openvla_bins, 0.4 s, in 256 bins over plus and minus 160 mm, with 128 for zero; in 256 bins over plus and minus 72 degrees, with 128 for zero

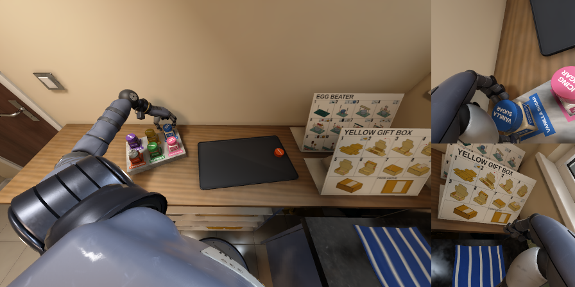R 499 179 195, 0 64 77, 55 -64 53, 96, tips 15 -12 123, 21 106 124, 4 106 125, -13 107 122, -28 104 102. L -260 -88 768, -1 65 76, -88 36 -31, 51, tips 15 -14 124, 24 -80 125, 6 -81 125, -10 -41 59, -22 -41 53. Base. Head 34 50. Camera 634, 0 -64 -77

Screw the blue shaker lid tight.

128 128 128 128 128 128 255 128 128 128 128 128 128 128 128 128 128 128 128 128 128 128 128 128 128 128 78 68 139 128 128 128 128 128 128 128 128 128 128 129 132 128 129 132 128 128 128 128 128
